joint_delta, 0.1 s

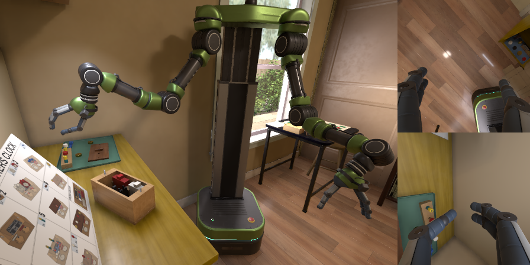R joints 51 35 85 -11 -109 0, 484 -780 1017, 34 -70 -62, 46 -45 76, 26, tips 0 -22 145, 12 21 147, -12 21 146. L joints 16 22 68 41 -100 58, 613 282 773, 22 -6 -97, -25 -97 0, 126, tips 0 75 145, 12 -74 147, -12 -74 147. Torso joints 622. Base. Camera 1159 -273 1258, -94 2 -34, 1 100 3

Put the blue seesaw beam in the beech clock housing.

R530488530351499298500t500500499i500500499m500500500 B500500500
